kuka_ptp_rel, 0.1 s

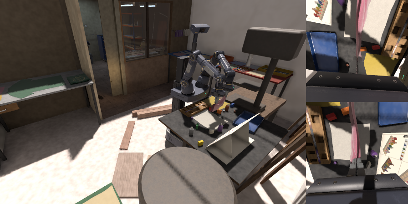R joints -14 22 -22 94 -13 61 -90, 475 -287 1038, 5 0 -100, 100 -2 5, 2. L joints -50 53 -17 69 -4 69 -51, 479 -113 1038, 6 0 -100, -100 2 -6, 2. Torso joints 545. Base. Camera 989 -1538 1759, -64 58 -51, 67 74 0

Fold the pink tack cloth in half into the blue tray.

R: PTP_REL {A1 -1.12, A2 1.71, A3 0.62, A4 -1.56, A5 0.11, A6 0.20, A7 1.64}
R: GRIP(1.1)
L: PTP_REL {A1 1.55, A2 -0.74, A3 -0.20, A4 0.54, A5 -0.47, A6 -0.69, A7 -1.47}
L: GRIP(0.1)
